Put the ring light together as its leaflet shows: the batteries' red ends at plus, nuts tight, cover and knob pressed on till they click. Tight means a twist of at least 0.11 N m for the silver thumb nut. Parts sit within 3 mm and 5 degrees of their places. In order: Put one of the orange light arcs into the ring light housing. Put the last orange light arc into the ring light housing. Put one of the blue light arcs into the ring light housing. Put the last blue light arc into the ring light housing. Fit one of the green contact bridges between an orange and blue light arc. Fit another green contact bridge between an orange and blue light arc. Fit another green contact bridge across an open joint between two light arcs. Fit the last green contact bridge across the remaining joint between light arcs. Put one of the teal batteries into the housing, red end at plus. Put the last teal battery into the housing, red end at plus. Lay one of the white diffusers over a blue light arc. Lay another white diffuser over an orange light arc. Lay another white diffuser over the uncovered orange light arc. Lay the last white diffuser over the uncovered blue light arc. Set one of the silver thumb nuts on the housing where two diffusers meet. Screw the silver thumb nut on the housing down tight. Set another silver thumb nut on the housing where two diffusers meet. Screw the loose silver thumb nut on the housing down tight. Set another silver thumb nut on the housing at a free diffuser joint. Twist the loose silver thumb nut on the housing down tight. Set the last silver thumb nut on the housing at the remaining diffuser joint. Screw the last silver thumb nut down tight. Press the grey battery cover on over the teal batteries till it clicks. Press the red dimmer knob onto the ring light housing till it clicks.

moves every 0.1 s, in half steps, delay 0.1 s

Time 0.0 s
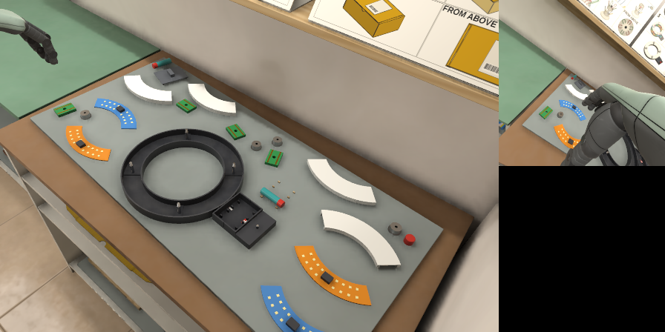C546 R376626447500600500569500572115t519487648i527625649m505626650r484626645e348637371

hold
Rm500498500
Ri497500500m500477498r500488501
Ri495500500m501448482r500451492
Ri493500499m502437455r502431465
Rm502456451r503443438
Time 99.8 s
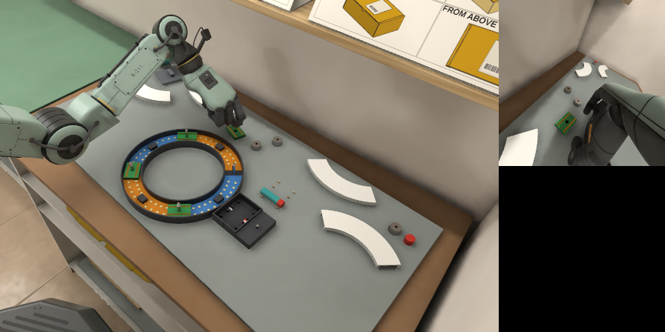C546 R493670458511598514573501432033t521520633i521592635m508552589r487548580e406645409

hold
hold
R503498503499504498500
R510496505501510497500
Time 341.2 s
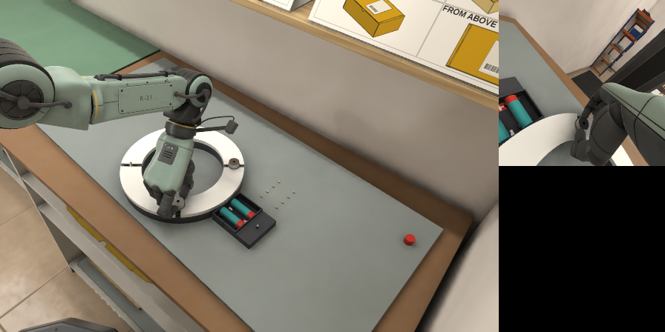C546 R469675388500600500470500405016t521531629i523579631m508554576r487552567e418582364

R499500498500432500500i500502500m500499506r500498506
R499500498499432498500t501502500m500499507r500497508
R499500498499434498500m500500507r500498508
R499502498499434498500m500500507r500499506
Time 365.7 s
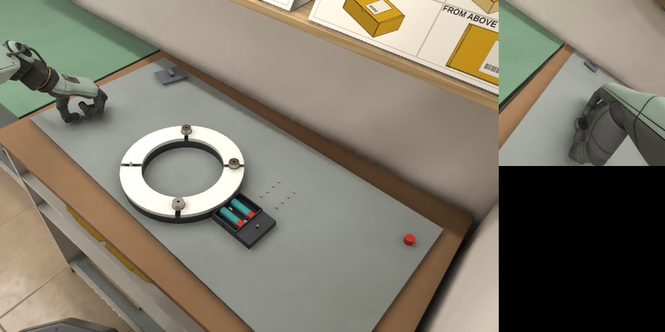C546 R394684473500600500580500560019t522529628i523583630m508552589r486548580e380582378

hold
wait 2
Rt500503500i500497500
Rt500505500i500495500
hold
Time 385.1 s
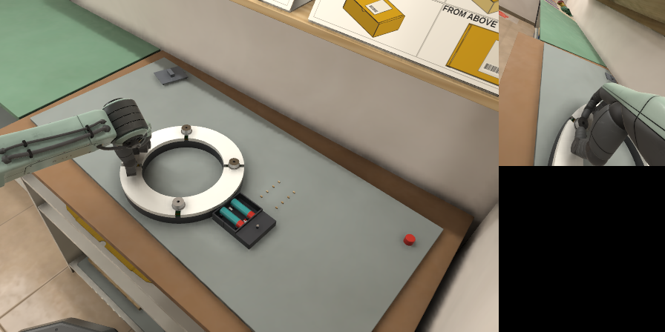C546 R438675419499600500495500600009t522536628i524575630m508554576r486551568e386594332

R499500498501554497500
R499502498499548498500
R499502498499544498500
R499500498500542500500
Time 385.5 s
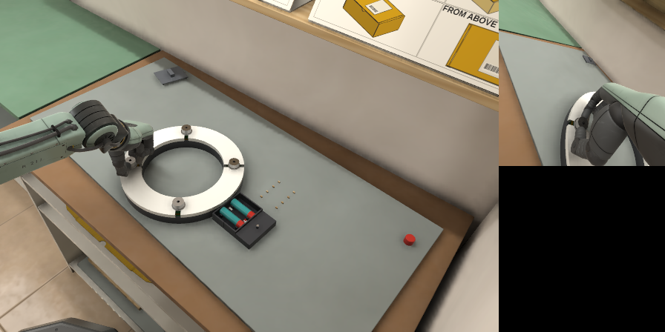C546 R438675419500600500533500594009t522536628i524575630m508554576r486551568e380594325

R499500498500538500500
R500502500499536498500
R499500498499538498500
R499500498500538500500
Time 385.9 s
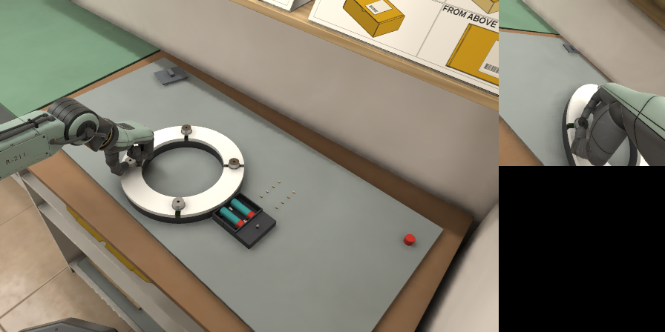C546 R438675418500600500559500581009t522536628i524575630m508554576r486551568e379594322

R500502500498538501500
R500500500498538501500
R499500498500540500500
R499500498500542500500
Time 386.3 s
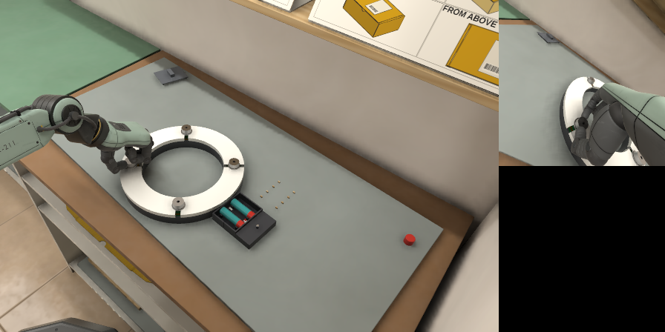C546 R438675418500600500580500559009t522536628i524575630m508554576r486551568e380594322

R500500500500544500500
R500500500500548500500
R500500500500554500500
R500500500499560503500
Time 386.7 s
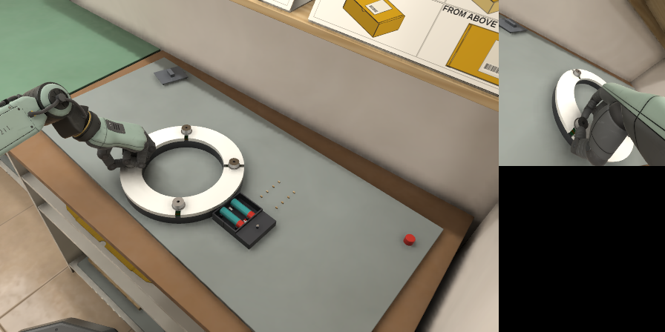C546 R438675418501600501597499526009t523536628i524574630m508554576r486551568e383594327

R498500501499564503500
R498500501499566503500
R500500500499568503500
R500500500499568503500
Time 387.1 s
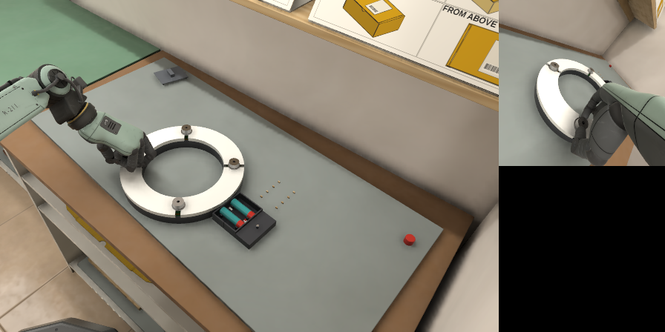C546 R438675418501600501597500475009t523536628i524574630m508554576r486551568e387594340

R498500501499568503500
R498500501499568503500
R500500500499568503500
R500500500499568503500
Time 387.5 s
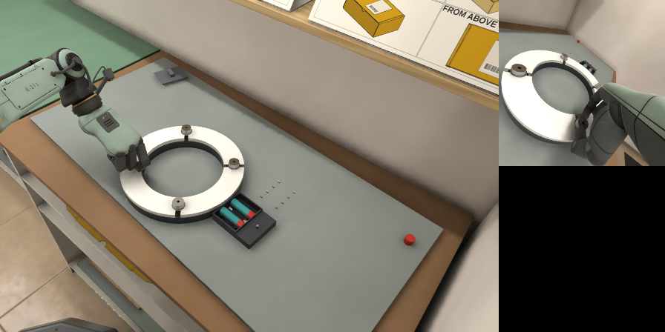C546 R437675418501600501572500430009t522536628i524574630m508554576r486551568e391590357

R500500500499568503500
R501500502500568504500
R501500502500568504500
R501500502501568504500
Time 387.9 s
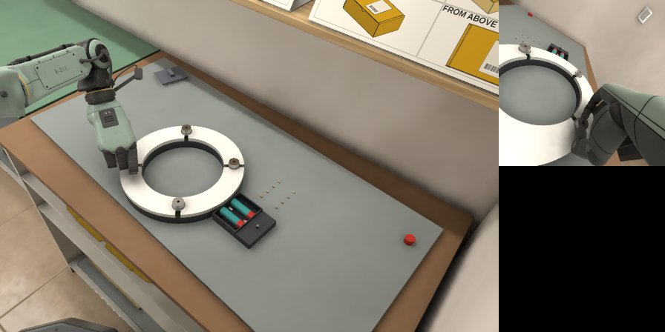C546 R437675418501600500534500406009t522536628i524575630m508554576r486551568e396586368

R501500502501568504500
R500500500501564504500
R500500500501546502500
R500500500501528502500
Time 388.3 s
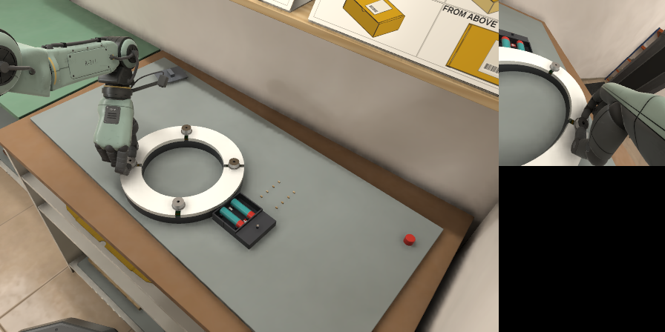C546 R436675418502600500483500401009t522536628i524575630m508554576r486551568e406579380

R502500499501514504500
hold
hold
R500500500500500500500
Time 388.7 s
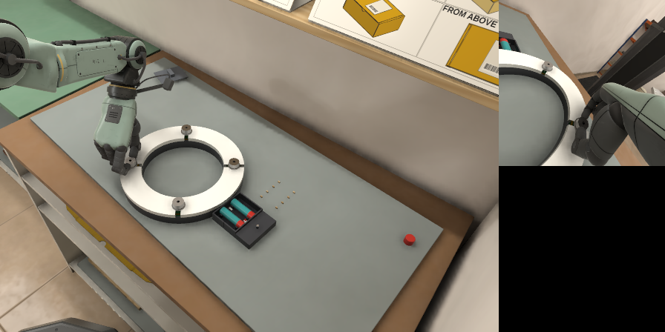C546 R437675419501600499477500403009t522536628i524575630m508554576r486551568e407578381

hold
hold
hold
R500500500500500500500
hold
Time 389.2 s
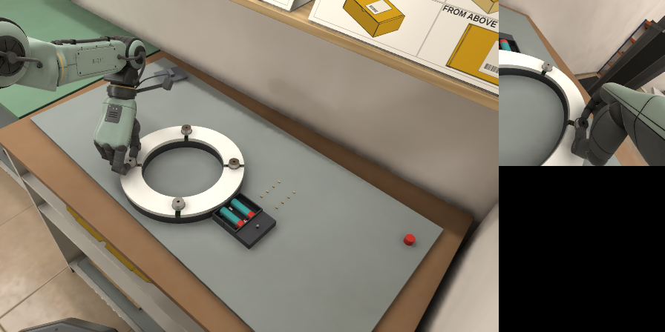C546 R437675418502600499477499403009t522536628i524575630m508554576r486551568e407577381

hold
hold
R501500497503498503500t501507497i502492496
Rt501503499i501496499
R501500497503498501500t500499500i500501500
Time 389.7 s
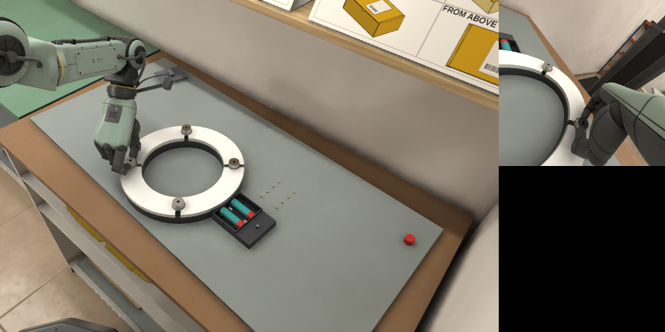C546 R436675419501600499478500402009t522536628i524575630m508554576r486551568e407578381

R501500497501494502500
R501502497501480502500
R499502498500464500500t500499500i500501500
R499500498500448500500t500497500i499503500
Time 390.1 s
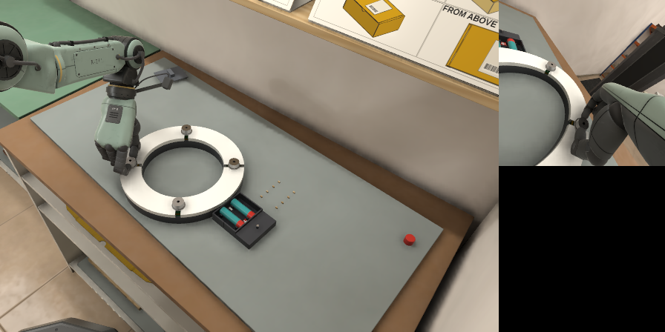C546 R437675418500600500489500401011t522535629i524576630m508554576r486551568e404580379

R499500498500436500500t500496500
R499500498502432499500
R501500497502432499500t500500499i500502500m500499505r500498505
R501500497499434498500t500501500m500500507r500499506
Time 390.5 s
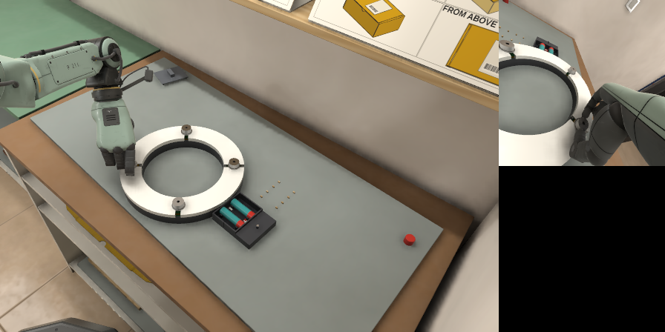C546 R437675418499600500537500407016t522531629i523579630m508554576r486551568e396586368

R502502499499434498500m500500507r500499506
R502502499502432499500m500500507r500499506
R500500500502432499500m500499506r500499506
R500500500502432499500r500499504
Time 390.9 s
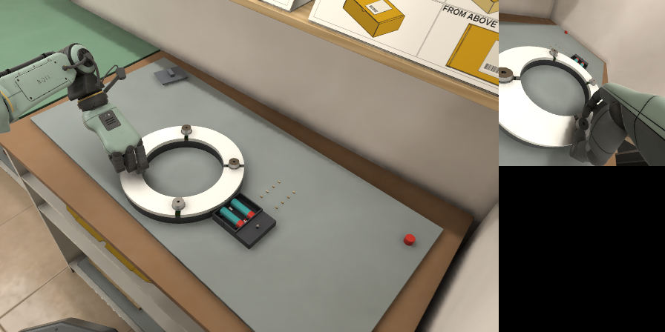C546 R437675417499600499578500437016t522532629i523580630m508553586r486549577e390591353

R502500499502432499500
R503500501502432499500m500500501
R503500501502432499500
R503500501502434499500
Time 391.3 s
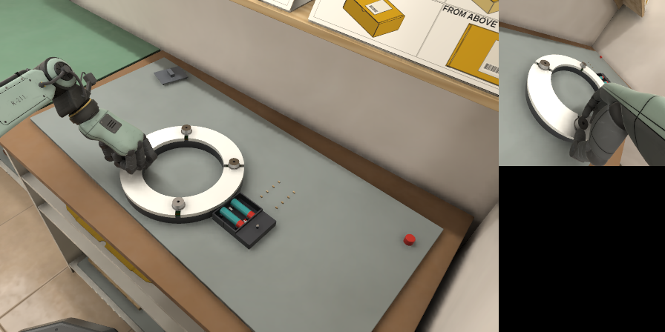C546 R438675418499600499599500484015t522532629i523580630m508552589r486548579e386594337

R503500501504434499500
R501500502504436499500
R500500500502442499500
R501500502503448501500
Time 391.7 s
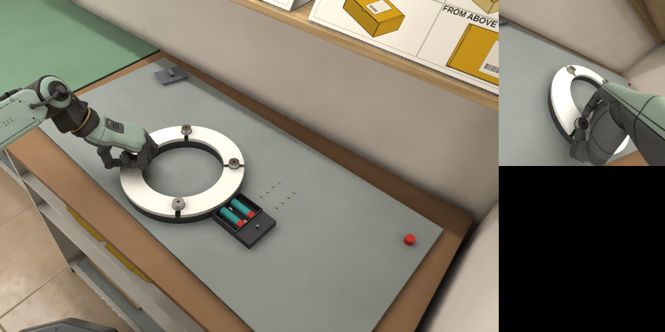C546 R438675418500600499594500533015t522532629i523580630m508552589r486548579e382594325

R501500502503454501500
R501500502502456499500
R501500502502458499500
R503500501503462501500
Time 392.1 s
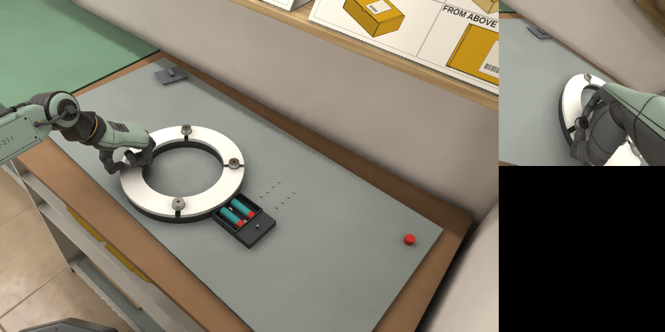C546 R438675418500600499576500565015t522532629i523580630m508552589r486548579e380594322

R503500501501464502500
R501500502500464500500
R500500500502462499500
R500500500500462500500
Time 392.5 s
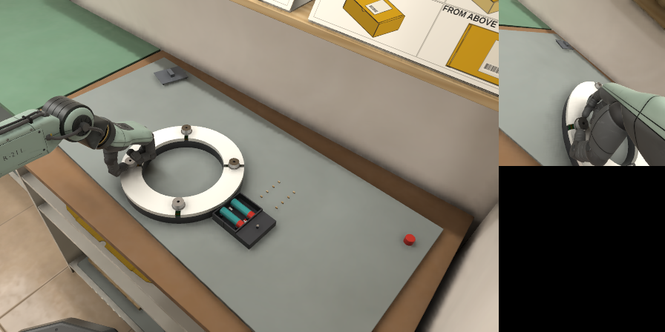C546 R438675418500600500555500584015t522532629i523580630m508552589r486548579e379594323

R501498502500462500500
R501498502500460500500
R501500502500458500500
R501502502500456500500
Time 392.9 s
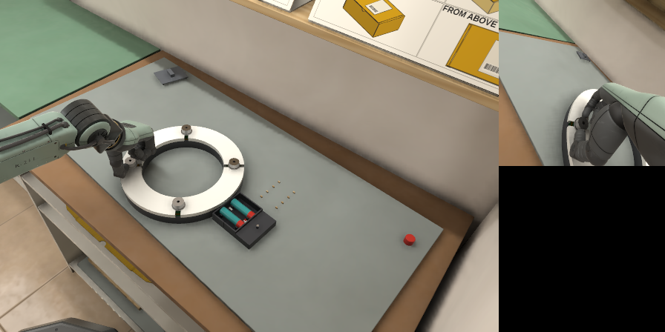C546 R438675419500600500527500596015t522532629i523580630m508552589r486548579e381594327

R501500502501450502500
R500500500501444502500
R501500502500440500500
R499500503498436501500
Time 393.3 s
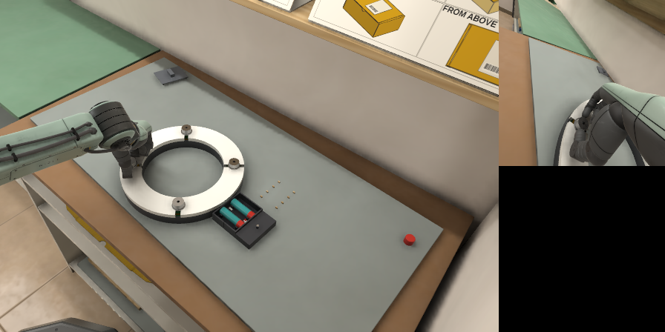C546 R438675419500600501493499600015t522532629i523580630m508552589r486548579e386594332

R499500503498434501500
R499500503498434501500
R498500501498432501500
R498500501498432501500
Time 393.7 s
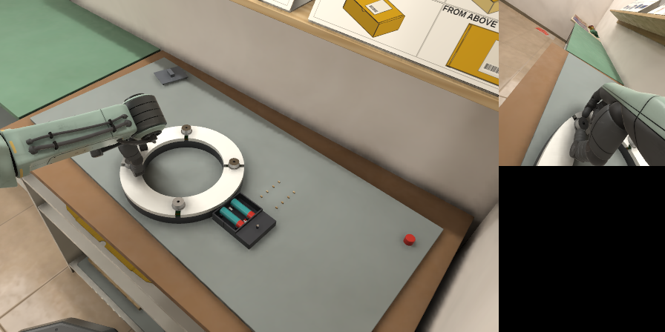C546 R438675420501600501440500580015t522532629i523580630m508552589r486548579e400592345

R498500501498434501500
R497500499496434501500
R497500499496432501500
R500500500497432499500
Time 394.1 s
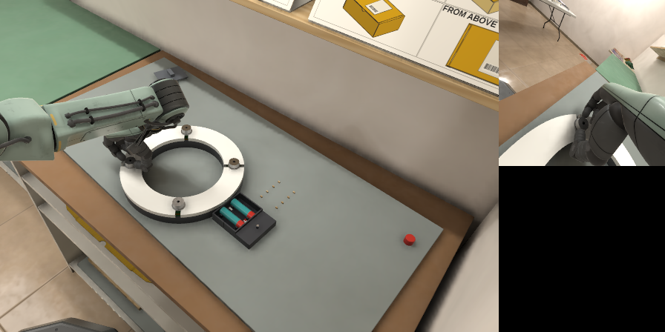C546 R437675420500600501408500540015t522532629i523580630m508552589r486548579e411587357

R499500498497432499500
R497500499497432499500
R497498499497432499500
R497498499497434499500
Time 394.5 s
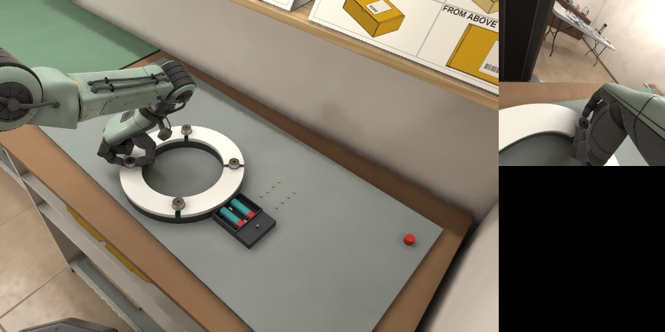C546 R437675420500600501401500489015t522532629i523580630m508552589r486548579e417580370

R499500498497438499500
R499500498497454499500
R499500498497472499500
R499500498
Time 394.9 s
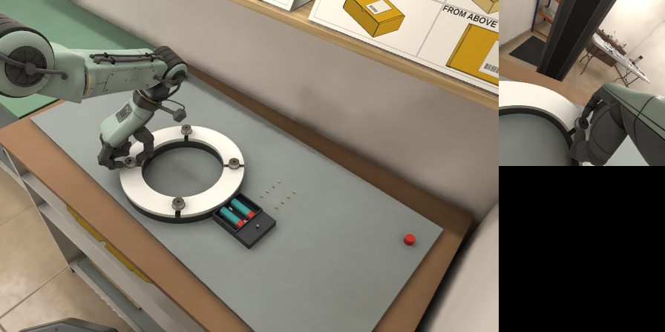C546 R437675419500600501413500450015t522532629i523580630m508552589r486548579e418576378

hold
R500498500500500500500
hold
hold
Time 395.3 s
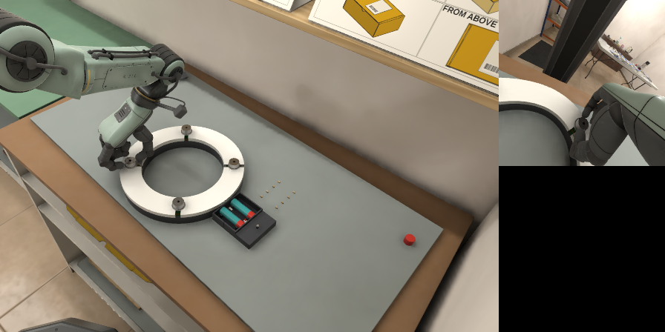C546 R437675419500600500415500448015t522532629i523580630m508552589r486548579e418576378

Rt500502500i500498500
R500500500500502500500t500505500i500495500
R500500500500504500500
R500500500500504500500t500499500i500495500
R500502500500504500500i500499500
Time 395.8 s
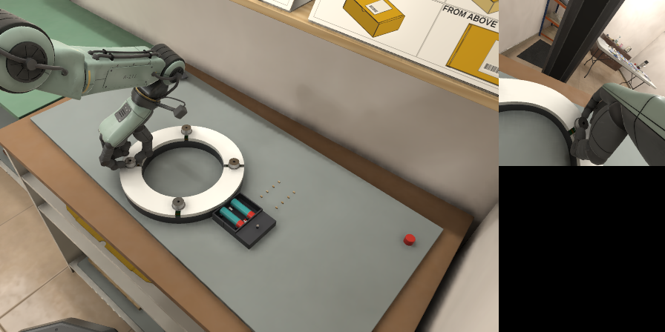C546 R437675419500600500414500450011t522534629i523576631m508552589r486548579e418576378

R500502500500506500500t501503498i501497498m500500499r500500499
R501500502500520500500t501508497i501494497m500499496r500500496
R503500501500536500500i501493497
R502500499500552500500t500503499i500496499m500500496r500500496
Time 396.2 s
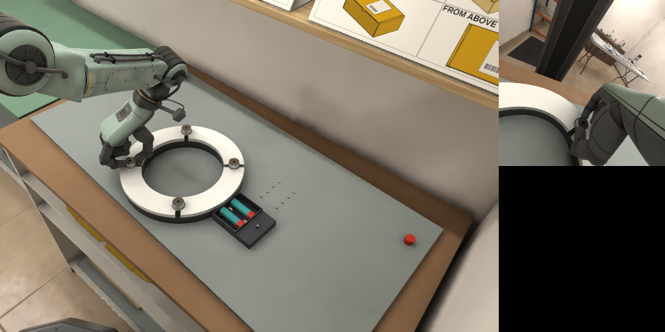C546 R437675419500600500407500464009t522535628i524575630m508552586r486548576e418577375

R502500499500562500500m500500496r500500497
R502500499500566500500t501503498i501495498m500500496r500500497
R502500499502568499500t500505498i501494497m500500496r500501497
R502502499502568499500i501493497m500500496r500501497
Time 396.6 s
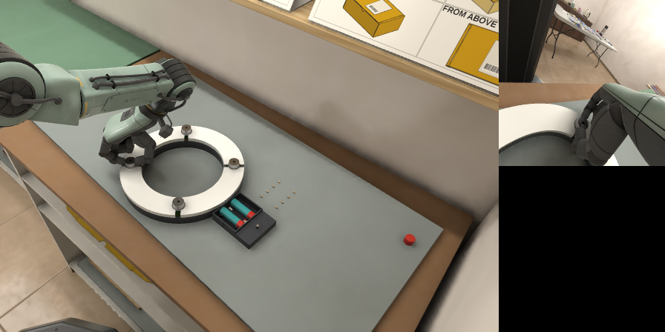C546 R437675420500600500401500513008t523536628i524575630m508552581r486549572e415584363

R502502499500568500500t500506497i501492496m500500496r500501497
R502500499500568500500t501507497i502491496m500501497r500501497
R502500499502566499500r500501498
R502500499502566499500t501509497i502489496m500502499r500502498
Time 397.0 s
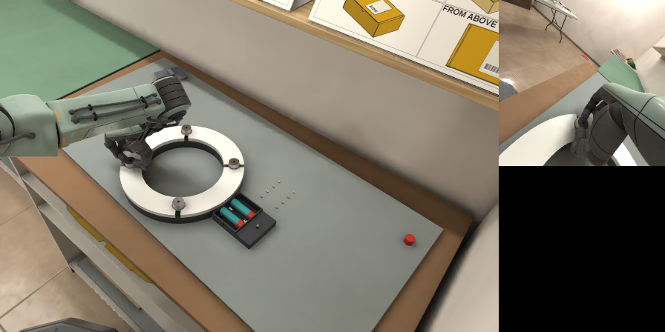C546 R438675420500600500420500560009t522536628i524575630m508553577r486550568e406590350

R501500497502568499500m500501499
R501500497501568497500
R501502497499568498500
R501502497500566500500
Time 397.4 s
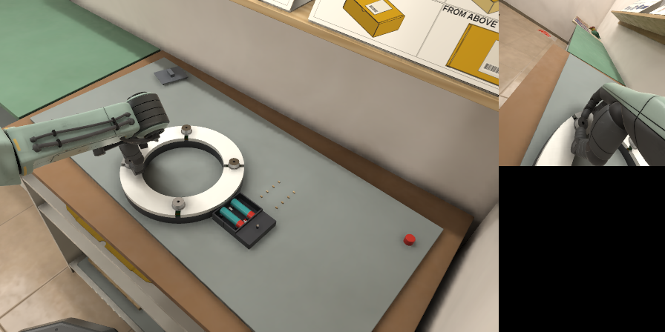C546 R438675419499600500461500592009t522536629i524574631m508554576r486552567e394593339

R501502497502566499500
R499502498501562497500
R499502498499558498500
R499502498499552498500
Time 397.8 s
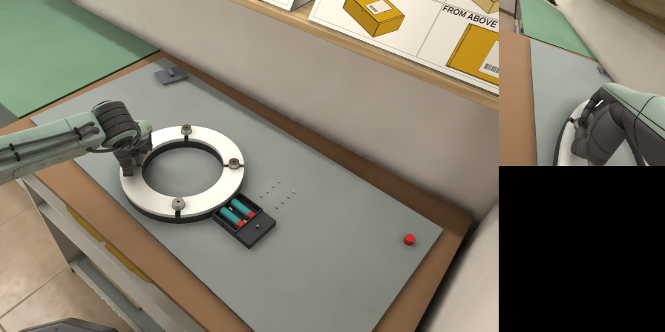C546 R438675419499600500508500600009t522535629i524574631m508554576r486552567e383594330

R499502498499546498500
R499502498499542498500
R499502498499542498500
R499502498499540498500
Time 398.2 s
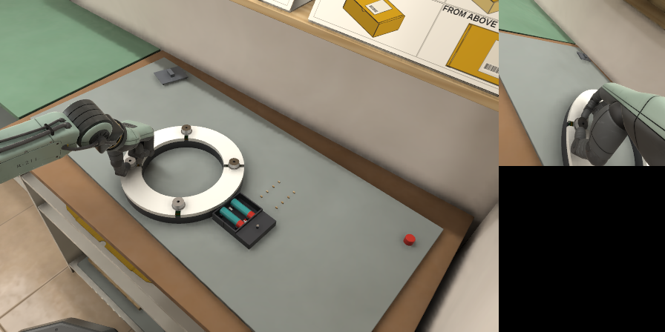C546 R439675419500600500542500591009t522536629i524574631m508554576r486552567e379594324

R499502498500538500500
R499502498500538500500
R499502498500538500500
R497502499498538501500
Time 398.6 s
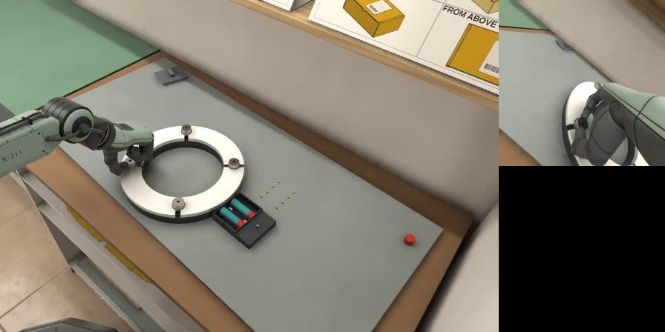C546 R439675418500600501566500575009t522536629i524574631m508554576r486552567e379594322

R497502499498538501500
R499502498500540500500
R497502499500542500500
R497502499498544501500
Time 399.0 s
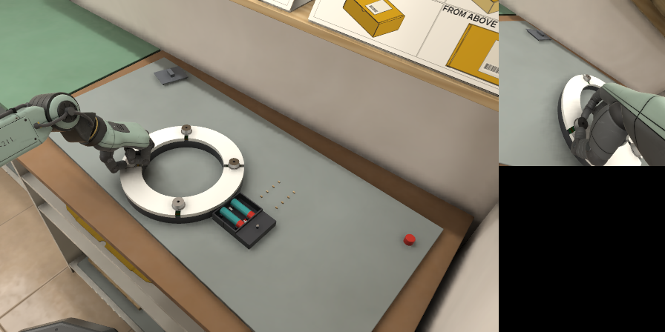C546 R438675418500600501586499551009t522536629i524574631m508554576r486552567e381594323

R500502500498550501500
R497502499498556501500
R497502499498560501500
R498502501498564501500
